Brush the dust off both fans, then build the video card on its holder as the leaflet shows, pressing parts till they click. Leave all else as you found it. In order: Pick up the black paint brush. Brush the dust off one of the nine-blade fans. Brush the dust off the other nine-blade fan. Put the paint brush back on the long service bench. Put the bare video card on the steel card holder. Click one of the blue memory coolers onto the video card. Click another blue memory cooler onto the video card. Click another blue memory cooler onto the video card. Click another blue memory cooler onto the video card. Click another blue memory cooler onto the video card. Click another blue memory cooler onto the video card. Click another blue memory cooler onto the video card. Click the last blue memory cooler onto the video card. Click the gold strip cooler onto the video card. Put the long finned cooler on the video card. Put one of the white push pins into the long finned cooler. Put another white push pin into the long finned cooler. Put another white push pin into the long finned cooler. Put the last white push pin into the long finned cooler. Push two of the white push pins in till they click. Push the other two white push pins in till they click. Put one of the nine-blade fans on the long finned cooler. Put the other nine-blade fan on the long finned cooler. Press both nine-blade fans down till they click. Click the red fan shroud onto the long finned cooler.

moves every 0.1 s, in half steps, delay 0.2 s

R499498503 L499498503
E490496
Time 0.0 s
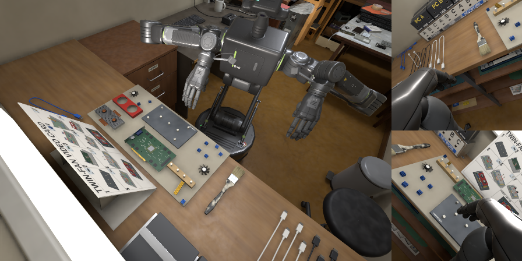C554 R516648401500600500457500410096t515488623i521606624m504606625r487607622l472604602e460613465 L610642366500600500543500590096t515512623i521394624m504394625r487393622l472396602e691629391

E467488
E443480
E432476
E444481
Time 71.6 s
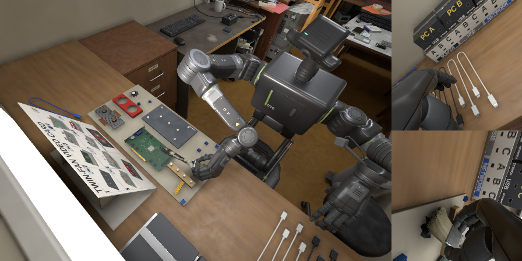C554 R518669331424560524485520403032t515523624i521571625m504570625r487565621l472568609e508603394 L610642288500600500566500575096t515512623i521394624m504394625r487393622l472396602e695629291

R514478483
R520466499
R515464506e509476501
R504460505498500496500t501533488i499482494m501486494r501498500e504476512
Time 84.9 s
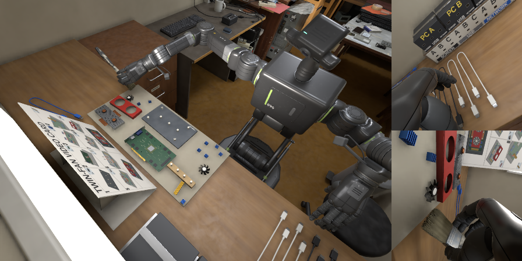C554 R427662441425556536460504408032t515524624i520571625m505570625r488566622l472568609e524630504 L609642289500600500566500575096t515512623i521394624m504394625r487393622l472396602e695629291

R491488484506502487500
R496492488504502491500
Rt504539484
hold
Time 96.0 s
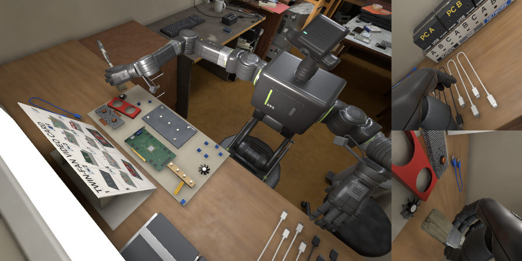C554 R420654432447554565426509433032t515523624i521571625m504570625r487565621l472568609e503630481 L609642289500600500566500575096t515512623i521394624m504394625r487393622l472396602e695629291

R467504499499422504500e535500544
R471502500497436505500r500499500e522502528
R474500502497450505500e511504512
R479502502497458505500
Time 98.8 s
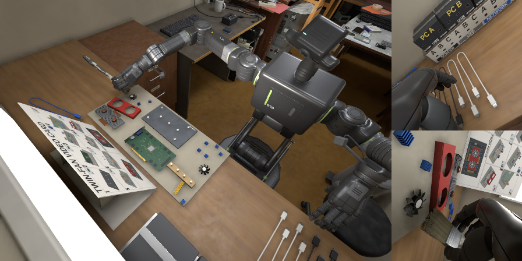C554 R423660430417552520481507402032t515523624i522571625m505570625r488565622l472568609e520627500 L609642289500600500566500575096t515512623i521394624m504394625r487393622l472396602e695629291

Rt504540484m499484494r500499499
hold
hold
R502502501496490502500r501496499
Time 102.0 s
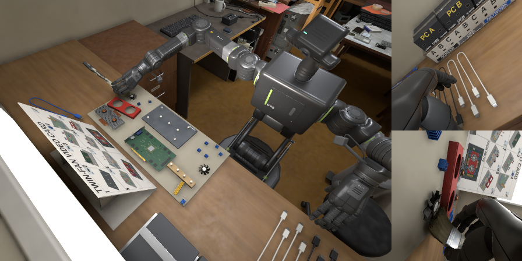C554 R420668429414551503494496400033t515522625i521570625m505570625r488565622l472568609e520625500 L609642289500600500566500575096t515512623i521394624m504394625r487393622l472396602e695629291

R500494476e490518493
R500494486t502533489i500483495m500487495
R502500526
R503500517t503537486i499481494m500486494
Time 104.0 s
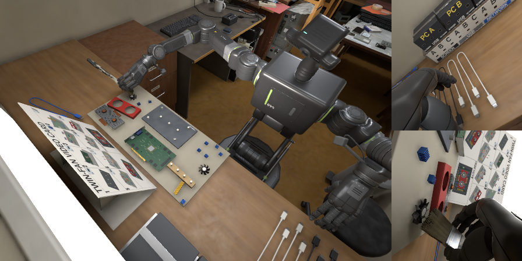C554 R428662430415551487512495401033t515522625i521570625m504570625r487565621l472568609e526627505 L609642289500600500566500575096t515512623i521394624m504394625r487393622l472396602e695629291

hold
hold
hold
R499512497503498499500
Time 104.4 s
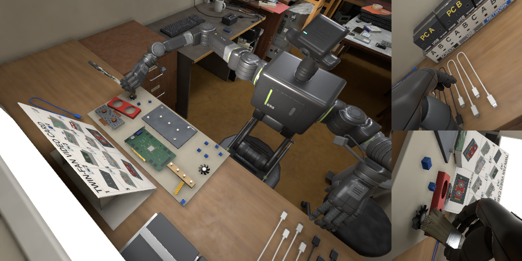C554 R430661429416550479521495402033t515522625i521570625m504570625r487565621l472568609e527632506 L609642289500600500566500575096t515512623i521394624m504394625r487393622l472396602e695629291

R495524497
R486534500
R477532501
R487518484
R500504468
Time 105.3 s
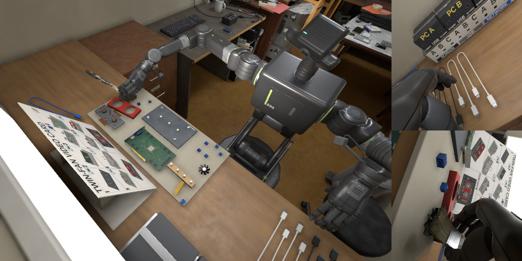C554 R427669426416551479522496403033t515522625i521570625m504570625r488565621l472568609e523633503 L609642289500600500566500575096t515512623i521394624m504394625r487393622l472396602e695629291

R503496485t502531490
R496500524t502529491
R499498512t502531490i499484496
R507496476t501529491i499485496
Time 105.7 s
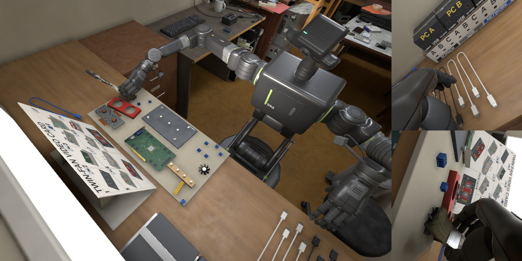C554 R427669426417551479522496403033t515522625i521570625m504570625r488565621l472568609e523633503 L609642289500600500566500575096t515512623i521394624m504394625r487393622l472396602e695629291

R504496488t502531490
R496500527t501529491
R499498512
R507496476
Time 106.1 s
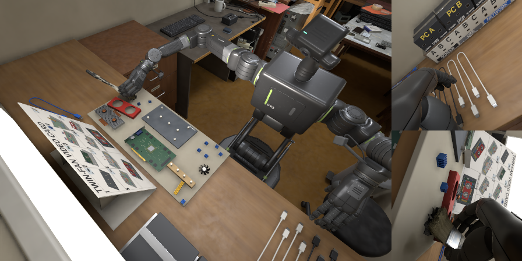C554 R427669426417551479522496403033t515522625i520570625m504570625r488565621l472568609e523633503 L609642289500600500566500575096t515512623i521394624m504394625r487393622l472396602e695629291

R505496486t502532490
R497500525t501530491
R499498512
R505494475
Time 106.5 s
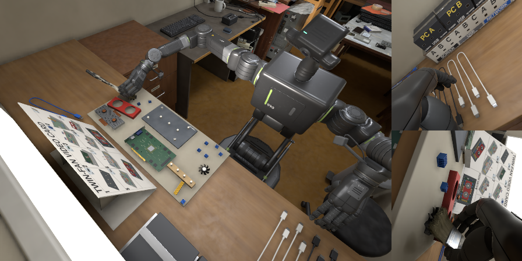C554 R427669426416551479522496403033t515522625i520570625m504570625r488565621l472568609e523633503 L609642289500600500566500575096t515512623i521394624m504394625r487393622l472396602e695629291

R505496486t502532490
R497500525t501530490i500486496r500498500
R499498512t502532490i500484496r500497499
R505496475t501529490i500485496
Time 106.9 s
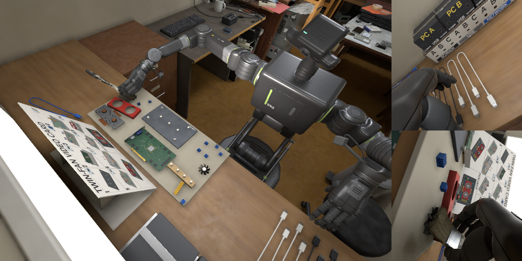C554 R427669426417551479522496403033t515522625i520570625m504570625r488565621l472568609e523632503 L609642289500600500566500575096t515512623i521394624m504394625r487393622l472396602e695629291

R505496486t502531490i500484496r500498499
R497500525
R499498512
R505496475
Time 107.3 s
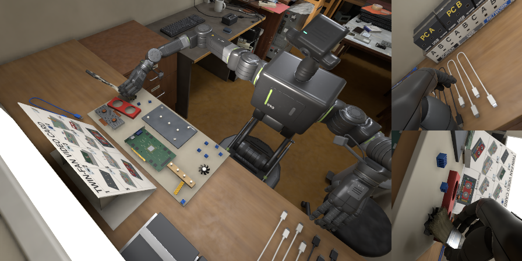C554 R427669426417551479522496403033t515523625i521571625m504570625r487565621l472568609e523632503 L609642289500600500566500575096t515512623i521394624m504394625r487393622l472396602e695629291

R504496488t502533488i499483495m501487495r500497499
R496500527
R498498518
R507494483
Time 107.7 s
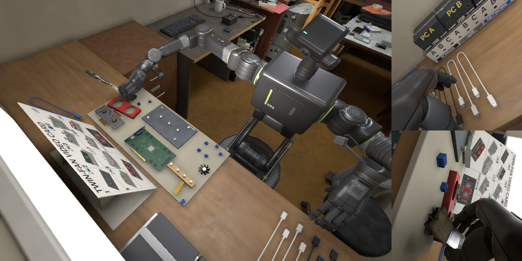C554 R427669426417551479522496403033t515523625i521571625m504570625r487565621l472568609e523633503 L609642289500600500566500575096t515512623i521394624m504394625r487393622l472396602e695629291

R518482481t502535487i500482495
R521472505
R515464513500498500500t502537486i500481494m501486494
R502466504501490503500
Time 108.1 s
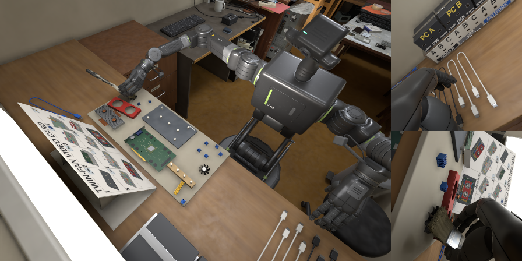C554 R428668426417551479522496403032t515523624i520571625m504570625r487565621l472568609e524632503 L609642289500600500566500575096t515512623i521394624m504394625r487393622l472396602e695629291

R484478491499478509500
R470490484498466513500
R468494483497466515500
R476494486496472512500
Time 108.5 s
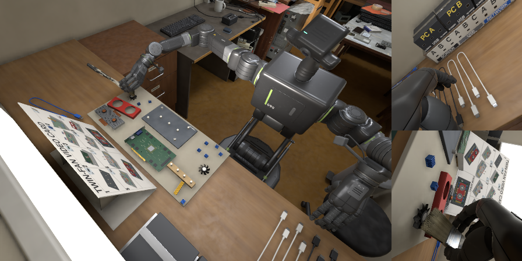C554 R428662427417549473529496404032t515523624i521570625m505570625r487564621l472568609e524633504 L609642289500600500566500575096t515512623i521394624m504394625r487393622l472396602e695629291

R488494492498484506500
hold
hold
hold
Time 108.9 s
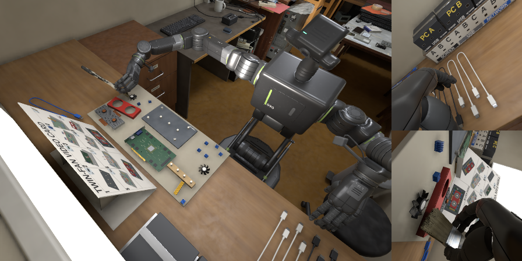C554 R423661424421542456547497412032t515523624i521570625m505570625r487564621l472568609e518635498 L609642289500600500566500575096t515512623i521394624m504394625r487393622l472396602e695629291

R503510499499500502500
R500520500
R488528499
R477526494e480500479
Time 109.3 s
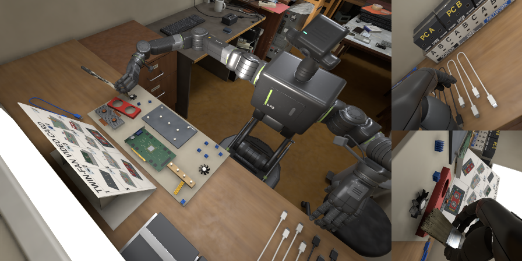C554 R423662424421542456548497412032t515523624i521570625m505570625r487564621l472568609e517635498 L609642289500600500566500575096t515512623i521394624m504394625r487393622l472396602e695629291

R490516479e484502484
R509502470t503540483i500479493m500485494
R502496497
R490500529i499480494
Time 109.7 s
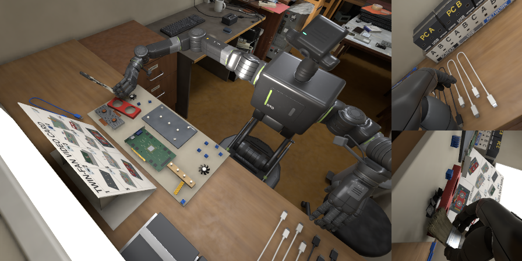C554 R420667422421542456548497412032t515523624i521570625m505570625r487565621l472568609e515635495 L609642289500600500566500575096t515512623i521394624m504394625r487393622l472396602e695629291

R496500512r501496499
R513496477
R508496488
R491498523t503537486i500480495m500485495r501497499
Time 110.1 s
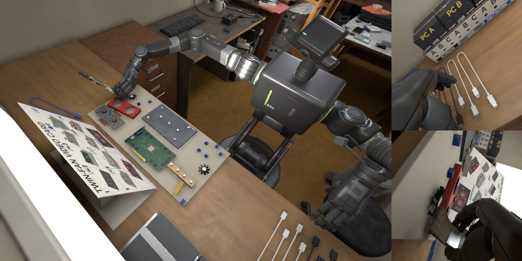C554 R420668423421542456548497412032t515523624i521571625m505570625r487565621l472568609e514635495 L609642289500600500566500575096t515512623i521394624m504394625r487393622l472396602e695629291

R498498511t502529491i500484496m500487496r501498500
R513494477t501528491i500485496m500488496
R507496490
R490498522r500499500
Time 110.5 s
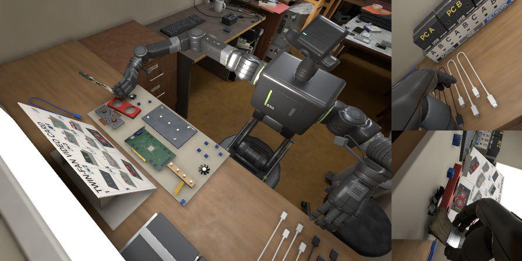C554 R420667423421542456548497412032t515523624i521571625m504570625r487565622l472568609e514635495 L609642289500600500566500575096t515512623i521394624m504394625r487393622l472396602e695629291

R496498509
R514494476
R508496488t503531490i499484496m500487495r500500499
R491498523
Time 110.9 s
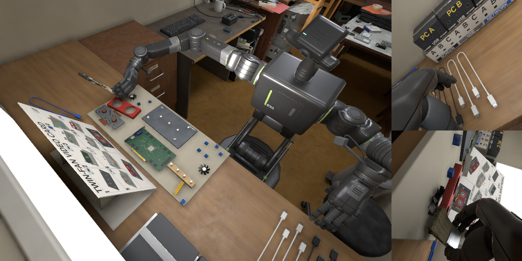C554 R420668423421542456548497412033t515523624i521571625m504570625r487565622l472568609e514634495 L609642289500600500566500575096t515512623i521394624m504394625r487393622l472396602e695629291

R498498511r500499499
R513494477r501496499
R507496490t503532489i500483495
R491500523
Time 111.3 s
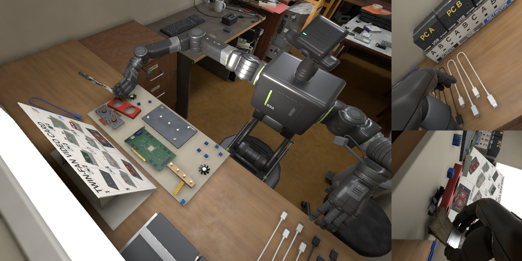C554 R420667423421542456548497412033t515523624i521571625m503570625r487565622l472568609e514634495 L609642289500600500566500575096t515512623i521394624m504394625r487393622l472396602e695629291

R498500511
R514494476t501529491i499485496m501488496r500498500
R508496488
R491498523
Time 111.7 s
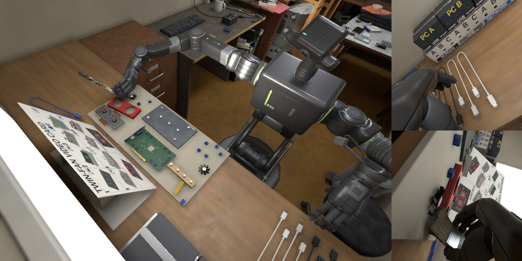C554 R420668423421542456548497412032t516523624i521571625m503570625r488565622l472568609e514634495 L609642289500600500566500575096t515512623i521394624m504394625r487393622l472396602e695629291

R498498511r500500499
R513494477
R507496490
R489498524r500497499
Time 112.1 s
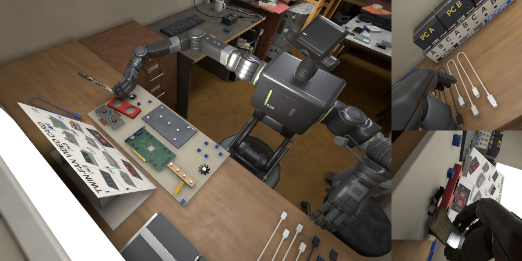C554 R420667423421542456548497412033t515523624i521571625m504570625r487565622l472568609e514634495 L609642289500600500566500575096t515512623i521394624m504394625r487393622l472396602e695629291

R494498515
R511494484
R523484487t502531489i500484496
R525474513e525514520
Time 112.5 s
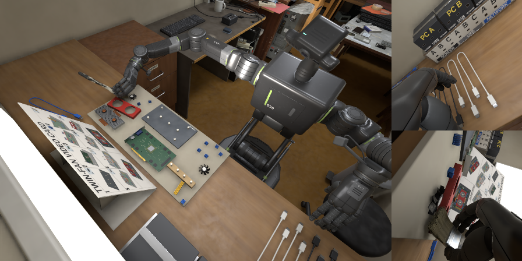C554 R419667424421542456547497412033t515523624i521571625m504570625r487565621l472568609e514634495 L609642289500600500566500575096t515512623i521394624m504394625r487393622l472396602e695629291

R520470521500506500500t503533488i500483495m500487495e526514523
R514470512499516497500e524508521
R515480506501534496500
R520492506502548494500
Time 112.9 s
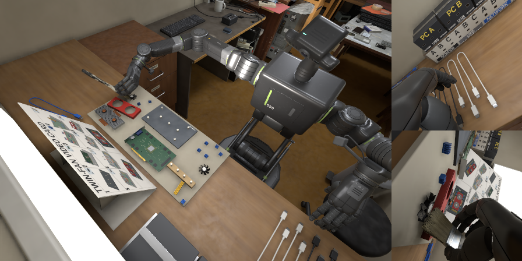C554 R424664424420542457546497412032t515523624i521571625m504570625r487565621l472568609e518636499 L609642289500600500566500575096t515512623i521394624m504394625r487393622l472396602e695629291

R519492504501540496500
R514492500499526497500t502534488i499481495m501486495
R509496501499518497500
R506498502501518498500
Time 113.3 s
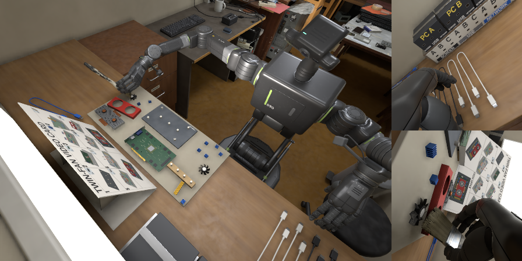C554 R426662426413545479522497403032t516523624i521571625m503570625r487565621l472568609e524633503 L609642289500600500566500575096t515512623i521394624m504394625r487393622l472396602e695629291

R506498502500518500500
R509498501498516499500
R509498501499516497500e501474498
R510498500499518497500e502494501
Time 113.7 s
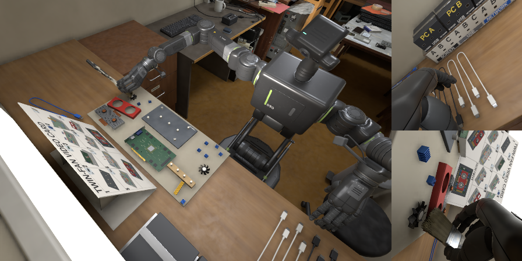C554 R427662427412546491509497400032t516523624i521571625m504570625r487565621l472568609e525626504 L609642289500600500566500575096t515512623i521394624m504394625r487393622l472396602e695629291

R510498500499522497500
R511496502499526497500
R509496504499528497500
R509496504499528497500
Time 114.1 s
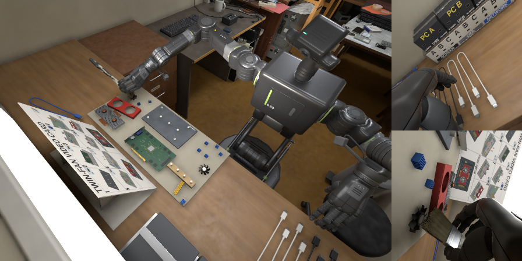C554 R429662427412547499499497400032t516523624i521571625m504570625r487565621l472568609e525625504 L609642289500600500566500575096t515512623i521394624m504394625r487393622l472396602e695629291

R509498504499532497500
R509498504498532496500
R509496501498522499500
R504496501500510500500t501536486i500480494m501485494r501497500
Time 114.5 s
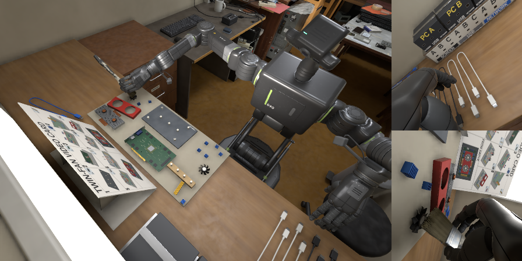C554 R431662428415549516480497402032t516523624i521571625m504570625r487565621l472568609e524630504 L609642289500600500566500575096t515512623i521394624m504394625r487393622l472396602e695629291

hold
hold
Rt502536486r500499500
R502502501
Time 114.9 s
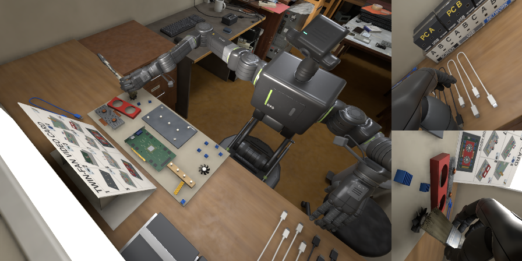C554 R432662429418550527467496406032t515523624i521571625m505570625r487565622l472568609e523630503 L609642289500600500566500575096t515512623i521394624m504394625r487393622l472396602e695629291

R503514502501500503500
R500526507
R490532515501500503500
R482526509
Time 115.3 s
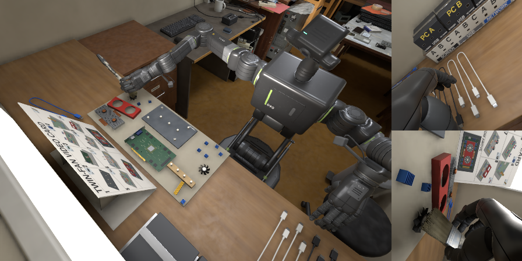C554 R432663429418550527467496406032t515523624i522571625m505570625r487565622l472568609e523631503 L609642289500600500566500575096t515512623i521394624m504394625r487393622l472396602e695629291

R480512484
R489500480
R506500512
R512500528t504538485i498480494
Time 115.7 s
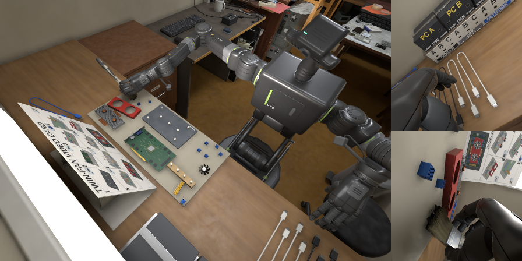C554 R429668431417549527467496406032t514523624i522571625m505570625r487565622l472568609e521631502 L609642289500600500566500575096t515512623i521394624m504394625r487393622l472396602e695629291

R501496496
R493494475t505539484i499478494m500484494
R502500504
R510500524e522506518
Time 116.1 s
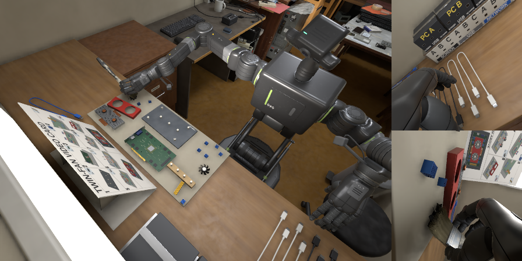C554 R429668431417549527467496406032t514523624i520571625m505570625r487565622l472568609e522630502 L609642289500600500566500575096t515512623i521394624m504394625r487393622l472396602e695629291

R499496494e497506498
R493494475
R504500505
R510500524
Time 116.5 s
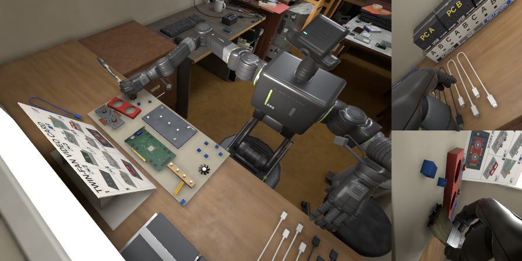C554 R429668431417549527467496406032t515524624i521571625m505570625r487565622l472568609e522631502 L609642289500600500566500575096t515512623i521394624m504394625r487393622l472396602e695629291

R499496494
R493494475
R504498505
R510500524
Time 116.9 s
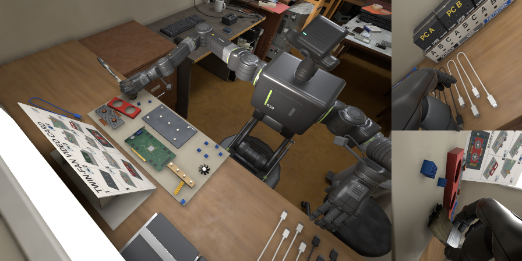C554 R429668431417549527467496406032t515524624i521571625m505571625r487565622l472568609e522631502 L609642289500600500566500575096t515512623i521394624m504394625r487393622l472396602e695629291

R501496496
R493496475
R504500505
R509500526
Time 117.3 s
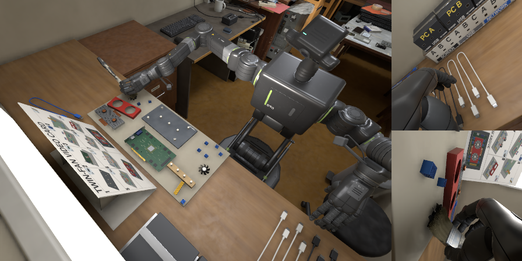C554 R429668432417549527467496406032t515524624i521571625m505571625r487565622l472568609e522631502 L609642289500600500566500575096t515512623i521394624m504394625r487393622l472396602e695629291

R501496496
R493494475
R504498505
R509500526e522506518
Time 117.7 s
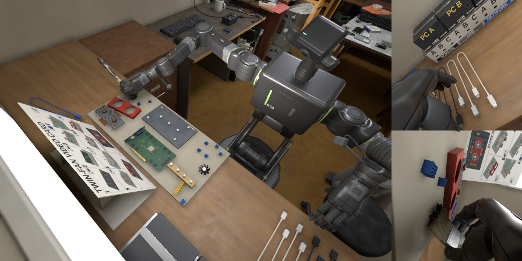C554 R429669432417549527467496406032t515524624i521571625m505571625r487565622l472568609e522631502 L609642289500600500566500575096t515512623i521394624m504394625r487393622l472396602e695629291

R499496494
R493494475
R504500505
R511502527
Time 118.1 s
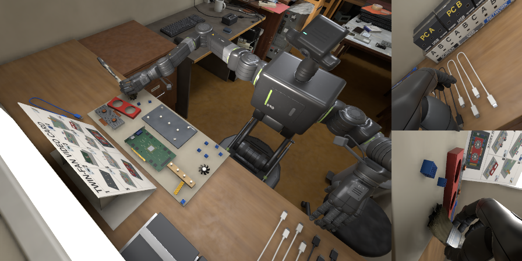C554 R429668431417549527467496406032t515524624i521571625m505571625r487565622l472568609e522631502 L609642289500600500566500575096t515512623i521394624m504394625r487393622l472396602e695629291

R502498504
R499488477
R512476482
R524468497501502498500
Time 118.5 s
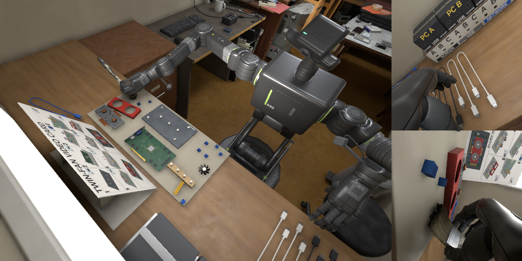C554 R429669432417549527467496406032t515524624i521571625m505571625r487565622l472568609e523631503 L609642289500600500566500575096t515512623i521394624m504394625r487393622l472396602e695629291

R518466502503504499500
R503472492509506497500
R492484483517514492500
R490492476521518490500
